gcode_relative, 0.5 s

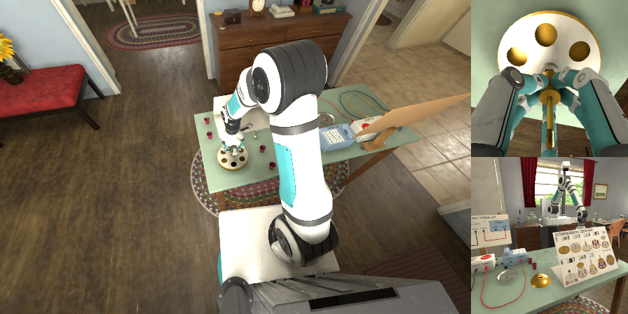R 520 134 90, 0 0 -100, -87 49 0, 17, tips 0 -16 145, 16 -6 145, 10 14 145, -10 13 146, -15 -5 145. Base. Camera 11 180 837, 52 -6 -85, -12 -99 0

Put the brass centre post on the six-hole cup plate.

G91 G1 X0.1 Y0.0 Z-5.0 A0.0 B0.0 C0.0 S2.4
